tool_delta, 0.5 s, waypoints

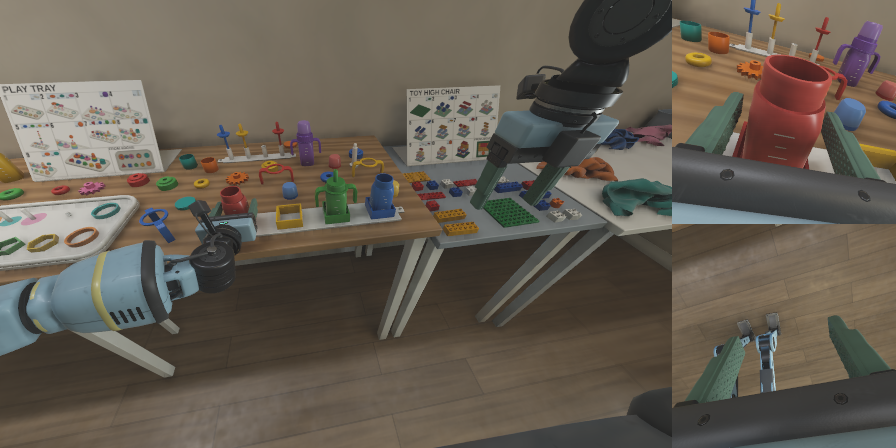R 264 207 281, 0 100 1, 99 0 11, 80. L -252 356 449, -15 9 98, 99 -1 15, 74. Base. Head -7 43. Camera 1286, 0 68 73, 100 0 0

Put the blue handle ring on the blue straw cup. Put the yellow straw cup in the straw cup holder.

R500500500 L502500486500499500500 B500500500 E500500
